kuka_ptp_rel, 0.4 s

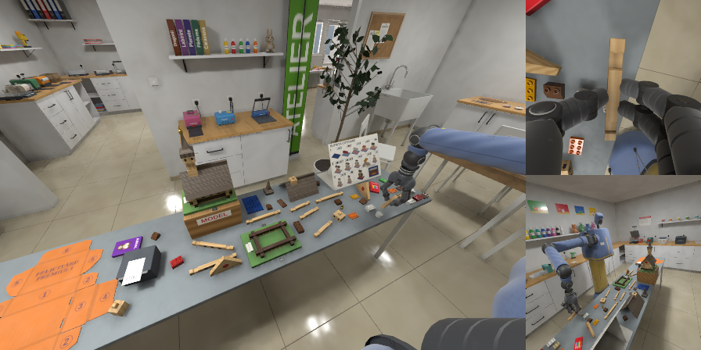R joints 104 77 -120 77 -76 5 -109, 634 -843 97, -3 -2 -100, -94 -34 3, 10, tips 0 -17 175, 15 16 177, -15 15 177. Torso joints 686. Base. Camera 139 -30 776, 78 -18 -61, -23 -97 -1

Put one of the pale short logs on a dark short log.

PTP_REL {A1 1.96, A2 0.14, A3 -1.00, A4 14.61, A5 0.29, A6 -3.47, A7 -0.44}
GRIP(0.0)
